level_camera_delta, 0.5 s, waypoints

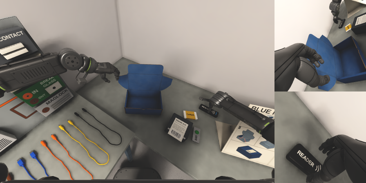R 498 618 378, 13 98 -11, 64 0 77, 64, tips 13 1 104, 18 78 105, 3 78 105, -10 78 102, -23 79 90. L -125 372 390, 13 97 20, -93 18 -32, 29, tips 12 -18 104, 18 -60 105, 3 -60 105, -11 -61 102, -23 -63 92. Base. Head 0 50. Camera 665, 0 77 64, 100 0 0

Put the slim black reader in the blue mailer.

R501532497500497500485t500507500i500495500m500495500r500495500l500496502 L500500500500500500501t500500500i500499500m500500500r500500500l500500500 B500500500
